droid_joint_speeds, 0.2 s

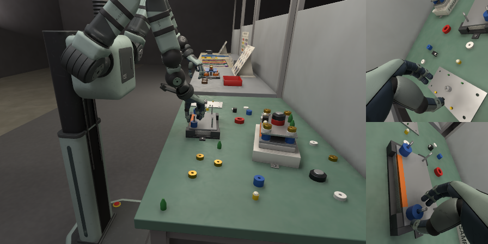R joints 145 -9 16 132 -15 22 -27, 401 -30 925, 0 0 -100, 73 68 0, 38, tips 12 14 104, 20 64 105, 5 65 105, -9 34 55. L joints 161 15 -56 127 -46 -14 -58, 375 390 1014, 1 -1 -100, -94 34 -1, 38, tips 13 -14 105, 20 -64 106, 5 -65 105, -8 -34 55. Torso joints 723. Base. Camera 459 -885 1248, -11 92 -37, 99 12 1

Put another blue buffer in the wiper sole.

[0.21, 0.41, -0.34, -0.12, -0.13, -0.53, -0.34, 0.51, 0.000, 0.000, 0.000, 0.003, 0.008, 0.000, 0.000, 0.005, -0.001, 0.000, 0.000, 0.000, -0.02, -0.01, 0.03, -0.01, 0.01, 0.01, 0.03, 0.52, 0.000, 0.000, 0.000, 0.000, 0.000, 0.000, 0.000, 0.000, 0.000, 0.000, 0.000, 0.000, -0.001, 0.000, 0.000, 0.00]
